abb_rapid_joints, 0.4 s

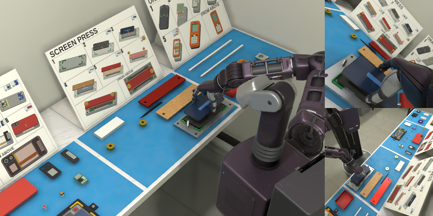R joints 111 65 -121 116 64 -47 51, 504 -227 61, 2 1 -100, 98 22 3, 67, tips 13 0 105, 20 79 106, 5 79 105, -9 36 47, -18 35 43. Torso joints 547. Base. Camera -378 609 1105, 60 -45 -66, -59 -81 0
MoveAbsJ [111.4,64.8,-120.7,116.2,63.6,-47.4,50.6], vmax, fine, tool0;
g_MoveTo 67.3;
Set_thumb [12.8,-0.5,104.9];
Set_index [20.2,79.4,105.9];
Set_middle [5.0,79.4,105.3];
Set_ring [-8.6,35.7,46.9];
Set_little [-18.4,35.3,42.9];
Set_torso [546.7];
Set_base [0.0,0.0,0.0];

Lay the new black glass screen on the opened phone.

MoveAbsJ [108.0,65.2,-121.2,116.0,59.3,-45.8,52.7], vmax, fine, tool0;
g_MoveTo 52.8;
Set_thumb [12.8,9.8,105.8];
Set_index [19.5,74.7,106.1];
Set_middle [4.7,74.4,105.3];
Set_ring [-8.6,35.8,46.6];
Set_little [-18.1,35.3,43.0];
